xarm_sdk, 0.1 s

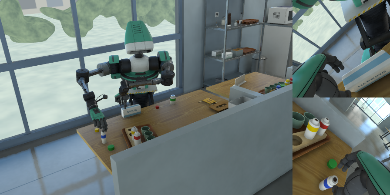R 693 -316 105, 8 4 -100, 90 42 9, 43, tips 15 18 124, 24 76 125, 7 76 125, -10 40 66, -21 39 60. L 353 -166 94, 0 0 -100, 95 33 0, 53, tips 14 -13 125, 24 -81 125, 6 -81 125, -10 -40 66, -22 -39 60. Base. Camera 2165 -190 913, -92 10 -39, 13 99 -6
right.set_servo_cartesian([692.8, -316.0, 105.4, 175.0, 0.0, 115.1])
right.set_gripper_position(382)
right.move_thumb(14.8, 17.8, 124.2)
right.move_index(23.8, 76.1, 125.1)
right.move_middle(6.5, 75.7, 124.9)
right.move_ring(-9.8, 40.1, 66.2)
right.move_little(-21.4, 39.0, 59.9)
left.set_servo_cartesian([352.7, -166.3, 93.8, 179.9, 0.2, 109.1])
left.set_gripper_position(473)
left.move_thumb(14.5, -12.7, 124.6)
left.move_index(23.6, -80.8, 125.4)
left.move_middle(6.1, -81.4, 125.4)
left.move_ring(-10.1, -40.2, 66.1)
left.move_little(-21.5, -38.8, 59.7)
base.move(0.0, 0.0, 0.0)

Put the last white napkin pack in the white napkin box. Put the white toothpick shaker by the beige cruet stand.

right.set_servo_cartesian([693.0, -314.8, 83.9, 175.5, 0.2, 115.1])
right.set_gripper_position(379)
right.move_thumb(14.5, 18.3, 124.2)
right.move_index(24.1, 76.0, 125.4)
right.move_middle(6.5, 75.8, 124.9)
right.move_ring(-9.8, 40.2, 65.8)
right.move_little(-21.2, 39.0, 59.9)
left.set_servo_cartesian([352.9, -167.7, 79.5, 179.7, -0.5, 108.6])
left.move_thumb(14.5, -12.4, 124.6)
left.move_index(23.6, -81.0, 125.4)
left.move_middle(6.1, -81.6, 125.4)
left.move_ring(-10.1, -40.2, 66.2)
left.move_little(-20.9, -38.8, 59.1)
base.move(-0.1, 0.1, 0.0)
